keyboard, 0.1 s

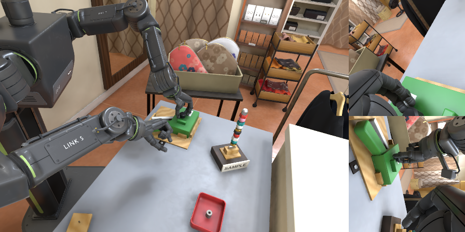R 13 466 445, 64 75 -14, 37 -14 92, 13, tips 12 21 105, 13 58 106, 6 36 62, -8 34 55, -18 33 50. L 75 528 673, 0 100 -1, -77 -1 -63, 30, tips 13 -18 105, 20 -60 106, 5 -61 105, -8 -33 56, -18 -33 50. Base. Camera 585, 5 63 78, 100 -8 0

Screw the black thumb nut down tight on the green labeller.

R> x1 L> q1
